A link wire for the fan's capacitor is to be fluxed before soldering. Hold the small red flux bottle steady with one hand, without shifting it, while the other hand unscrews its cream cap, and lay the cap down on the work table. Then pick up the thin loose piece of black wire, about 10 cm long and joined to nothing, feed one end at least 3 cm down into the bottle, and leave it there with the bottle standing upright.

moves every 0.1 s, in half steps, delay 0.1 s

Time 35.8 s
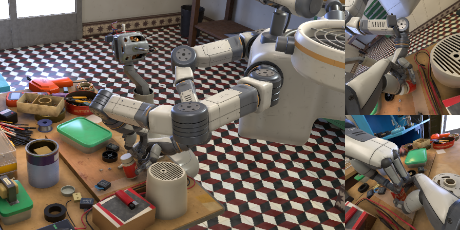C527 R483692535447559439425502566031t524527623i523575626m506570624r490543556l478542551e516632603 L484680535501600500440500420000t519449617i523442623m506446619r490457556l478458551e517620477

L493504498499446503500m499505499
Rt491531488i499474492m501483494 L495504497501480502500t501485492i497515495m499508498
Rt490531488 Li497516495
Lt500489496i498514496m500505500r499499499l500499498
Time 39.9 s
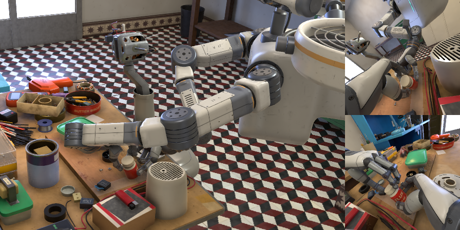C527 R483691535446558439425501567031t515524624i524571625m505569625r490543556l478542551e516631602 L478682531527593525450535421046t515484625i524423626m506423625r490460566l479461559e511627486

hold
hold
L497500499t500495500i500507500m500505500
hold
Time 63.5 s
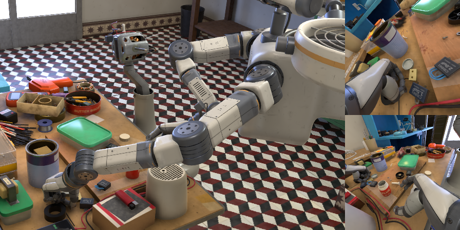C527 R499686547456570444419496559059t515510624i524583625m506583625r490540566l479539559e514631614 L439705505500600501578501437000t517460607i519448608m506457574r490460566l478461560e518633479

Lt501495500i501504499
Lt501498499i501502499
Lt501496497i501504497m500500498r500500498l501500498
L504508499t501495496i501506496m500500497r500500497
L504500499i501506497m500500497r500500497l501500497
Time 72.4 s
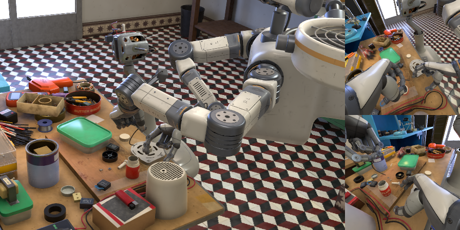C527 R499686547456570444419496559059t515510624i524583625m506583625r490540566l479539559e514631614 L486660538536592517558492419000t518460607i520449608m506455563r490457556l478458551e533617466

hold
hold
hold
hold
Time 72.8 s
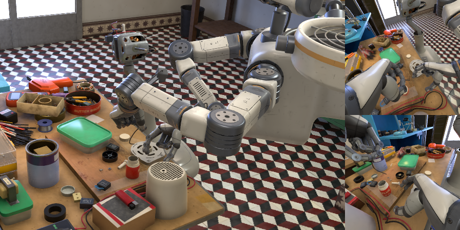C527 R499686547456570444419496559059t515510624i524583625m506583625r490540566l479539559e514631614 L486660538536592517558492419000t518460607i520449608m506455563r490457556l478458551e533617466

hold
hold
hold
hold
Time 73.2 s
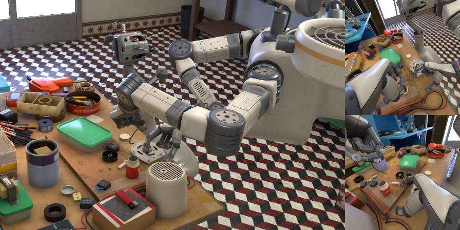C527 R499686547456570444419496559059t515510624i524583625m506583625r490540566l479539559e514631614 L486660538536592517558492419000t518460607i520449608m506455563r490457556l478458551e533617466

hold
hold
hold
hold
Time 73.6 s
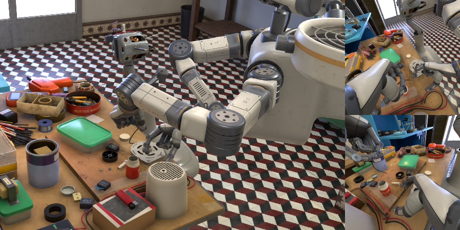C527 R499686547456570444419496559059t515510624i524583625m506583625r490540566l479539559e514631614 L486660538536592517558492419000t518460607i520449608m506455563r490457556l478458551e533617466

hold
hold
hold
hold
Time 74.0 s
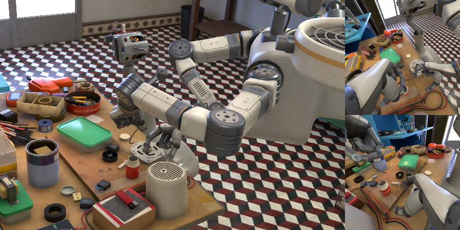C527 R499686547456570444419496559059t515510624i524583625m506583625r490540566l479539559e514631614 L486660538536592517558492419000t518460607i520449608m506455563r490457556l478458551e533617466

hold
hold
hold
L501500502494498500500
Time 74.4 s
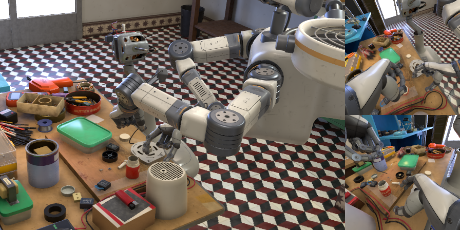C527 R499686547456570444419496559059t515510624i524583625m506583625r490540566l479539559e514631614 L486660538536592517558492419000t518460607i520449608m506455563r490457556l478458551e533617466

L501500504490496501500
L502498506484496503500
L504500507478494503500
Re500502500 L506500511468490504500e475482514
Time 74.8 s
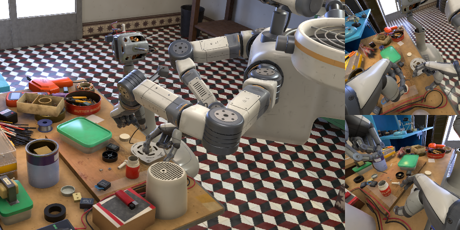C527 R499686547456570444419496559059t515510624i524583625m506583625r490540566l479539559e514631614 L486660538534593509560486421000t518460607i520449608m506455563r490457556l478458551e531616467

L507504515458486505500
L504506518450484508500
L504510520446482507500
L502514520446480509500
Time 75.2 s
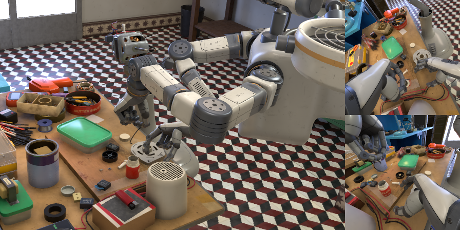C527 R499686547456570444419496559059t515510624i524583625m506583625r490540566l479539559e514631614 L487661541530594482569466436000t518460607i520449608m506455563r490457556l478458551e520611475

L502518520444480510500
L501522516448484508500
L501522515456486506500
L501518510466488505500
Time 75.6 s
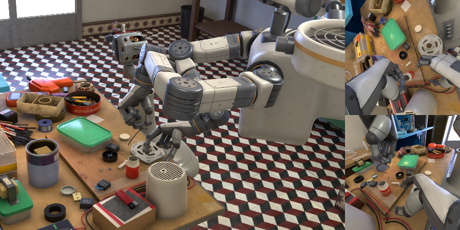C527 R499686547456570444419496559059t515510624i524583625m506583625r490540566l479539559e514631614 L488665543528582450579451462000t518460607i520449608m506455563r490457556l478458551e506608492

L501514508474490504500e474494550
L500512506482494502500e483488539
L499508504488498502500e490486528
L501504502494498502500
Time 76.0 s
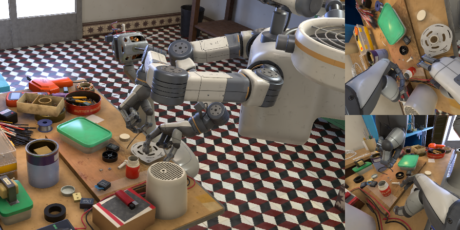C527 R499686547456570444419496559059t515510624i524583625m506583625r490540566l479539559e514631614 L488667544529573438582447477000t518460607i520449608m506455563r490457556l478458551e502606501

hold
L500500500500500500500
hold
hold
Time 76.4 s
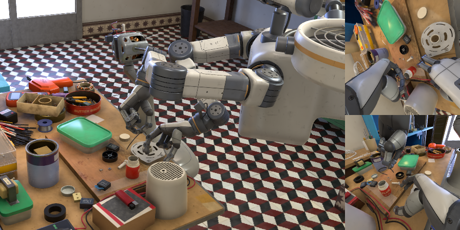C527 R499686547456570444419496559059t515510624i524583625m506583625r490540566l479539559e514631614 L488668544529572437583448478000t518460607i520449608m506455563r490457556l478458551e502606502

hold
hold
hold
L503500497
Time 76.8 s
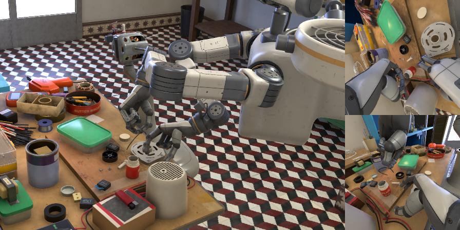C527 R499686547456570444419496559059t515510624i524583625m506583625r490540566l479539559e514631614 L488668544529572437582448478000t518460607i520449608m506455563r490457556l478458551e502606502

L504500494
L508500491
L510500486
L513502483
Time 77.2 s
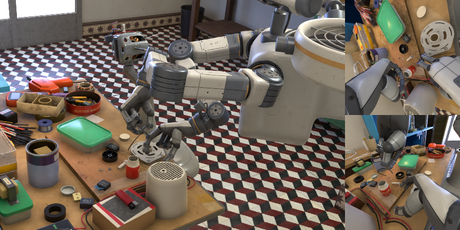C527 R499686547456570444419496559059t515510624i524583625m506583625r490540566l479539559e514631614 L489668543529572437582448478000t518460607i520449608m506455563r490457556l478458551e502606501

L515504481
L515504482
L512504486
L507502489
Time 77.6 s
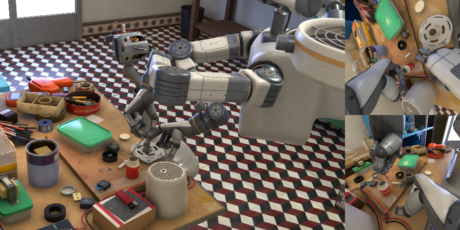C527 R499686547456570444419496559059t515510624i524583625m506583625r490540566l479539559e514631614 L492668539529572437582448478000t518460607i520449608m506455563r490457556l478458551e504606496

L504502492
hold
hold
hold
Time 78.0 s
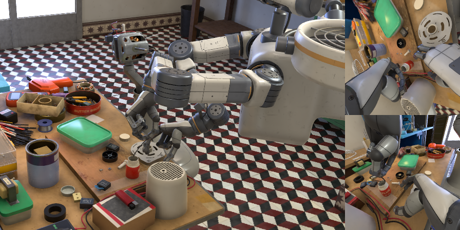C527 R499686547456570444419496559059t515510624i524583625m506583625r490540566l479539559e514631614 L493669538529572437582448478000t518460607i520449608m506455563r490457556l478458551e505606495

hold
hold
L502504499
L502508499
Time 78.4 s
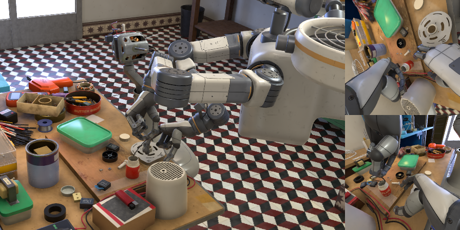C527 R499686547456570444419496559059t515510624i524583625m506583625r490540566l479539559e514631614 L493669538529572437582448478000t518460607i520449608m506455563r490457556l478458551e505606495

L502512499
L501514497
L500514500
L497516505
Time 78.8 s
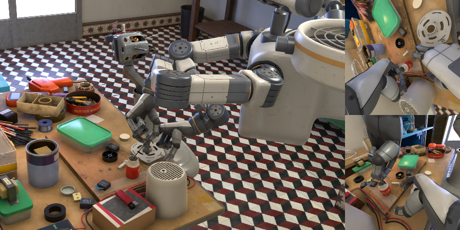C527 R499686547456570444419496559059t515510624i524583625m506583625r490540566l479539559e514631614 L493671537529572437582448478000t518460607i520449608m506455563r490457556l478458551e505608495

L497514509
L497512509
hold
hold
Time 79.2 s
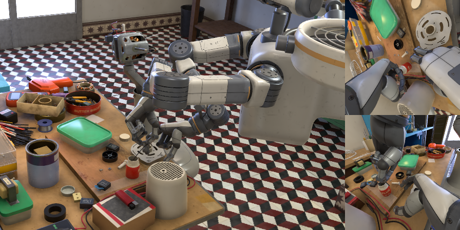C527 R499686547456570444419496559059t515510624i524583625m506583625r490540566l479539559e514631614 L493674539529572437582448478000t518460607i520449608m506455563r490457556l478458551e504609497

L500500500
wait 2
L499504503
L496512506
L492518507
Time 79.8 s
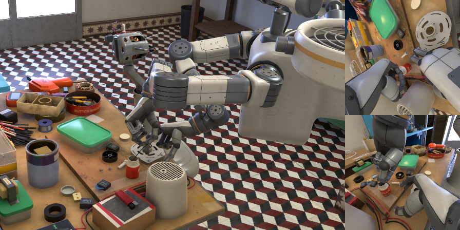C527 R499686547456570444419496559059t515510624i524583625m506583625r490540566l479539559e514631614 L493674539529572437582448478000t518460607i520449608m506455563r490457556l478458551e503609497

L490518508
L490518508
L490520508
L491518505
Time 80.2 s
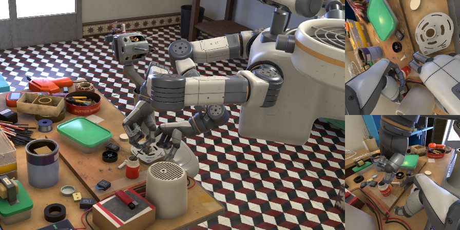C527 R499686547456570444419496559059t515510624i524583625m506583625r490540566l479539559e514631614 L490679541529572437582448478000t518460607i520449608m506455563r490457556l478458551e502612500

L492514501
L494508500
hold
hold
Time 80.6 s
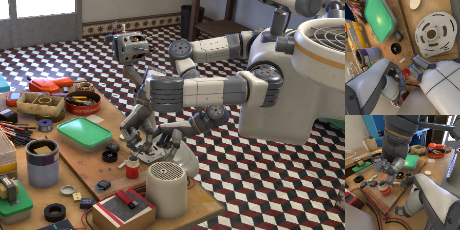C527 R499686547456570444419496559059t515510624i524583625m506583625r490540566l479539559e514631614 L489681541529572437582448478000t518460607i520449608m506455563r490457556l478458551e502613500

hold
Lt500496498i500503498m500500501r500500501l500500501
Lt500503499i499495499m500501505r500502504l501501503
Lt500510500i498488500m500500506r500502508l501502507
Lt500512501i498487500m500501509r500502508l500502505
Lt500509502i499491501
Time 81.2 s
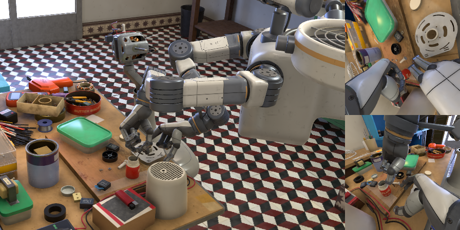C527 R499686547456570444419496559059t515510624i524583625m506583625r490540566l479539559e514631614 L489681541529572437582448478000t517463606i519443607m506456567r490459560l479460554e502613500

Lt500504500m500501504l500500502
Lt500501499m500500502r500500501
hold
Ll501500501
hold
R504492505
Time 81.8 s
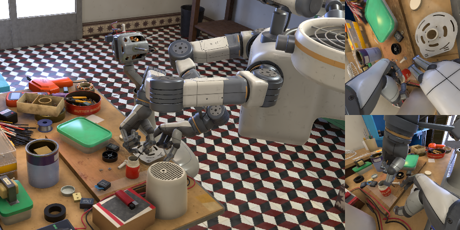C527 R499686547456570444419496559059t515510624i524583625m506583625r490540566l479539559e514631614 L489681541529572437582448478011t517472606i518434608m506457574r490460566l478461559e502613500

R510480511
R514472517e498496520 L499492503
R515468520e500500525 L496478508
R514470518e501504523 L494466513
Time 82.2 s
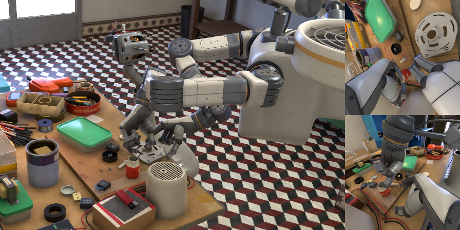C527 R501681550456570444419496559059t515510624i524583625m506583625r490540566l479539559e514630618 L489680542529572437582448478011t517472606i518434608m506457574r490460566l479461559e502612501

R511476515e501502516 L494460515
R507486508e499500511 L495458510
R503494503 L493452504
L491444499499500498500e506466498
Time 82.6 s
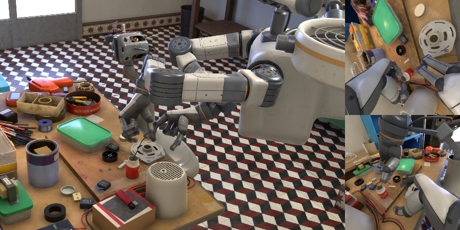C527 R503677552456570444419496559059t515510624i524583625m506583625r490540566l479539559e514630620 L488673544529572437583448478011t517472606i518434608m506457574r490460566l479461559e501609502

L490436495e511450494
L491442492e511452496
L494458494e509470495
L497478497
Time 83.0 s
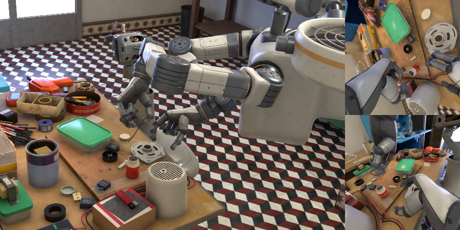C527 R504676553456570444419496559059t515510624i524583625m506583625r490540566l479539559e514630620 L485660543529572437582447478011t517472606i518434608m506457574r490460566l479461559e503600501

L499492498
hold
hold
hold
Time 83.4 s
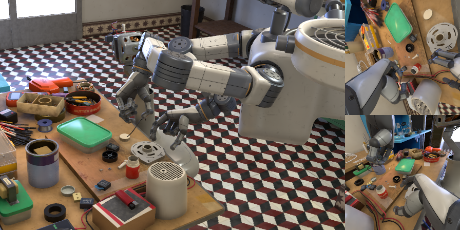C527 R504677553456570444419496559059t515510624i524583625m506583625r490540566l479539559e514630620 L485657543530572437582447479011t517472606i518434608m506457574r490460566l479461559e504598501

hold
L500504500
L502510499
L503520497
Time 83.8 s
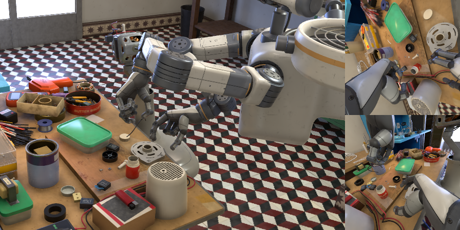C527 R504677553456570444419496559059t515510624i524583625m506583625r490540566l479539559e514630620 L485657543530572437582447479011t517472606i518434608m506457574r490460566l479461559e504598501

L504526494
L506532494
L508536493
L507536496
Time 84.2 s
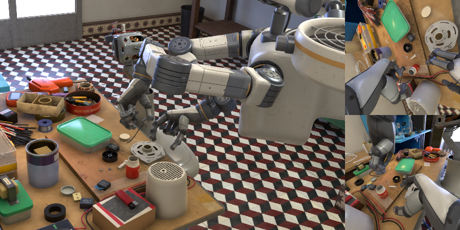C527 R504677553456570444419496559059t515510624i524583625m506583625r490540566l479539559e514630620 L486664542530572437582447479011t517472606i518434608m506457574r490460566l479461559e503602500

L505530496
L503522497
L503514497
hold
